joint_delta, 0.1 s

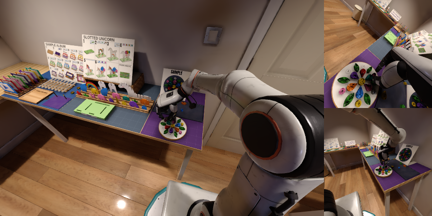R joints -17 9 110 23 73 -121, 476 271 55, 0 1 -100, -12 99 1, 7, tips 20 46 177, 22 86 178, 9 62 97, -14 58 86, -31 57 78. Torso joints 324. Camera 19 177 611, 68 17 -71, 25 -97 0

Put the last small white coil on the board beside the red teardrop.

R500500500500500500502t501499500i500502500m500500503r500500503l501498504
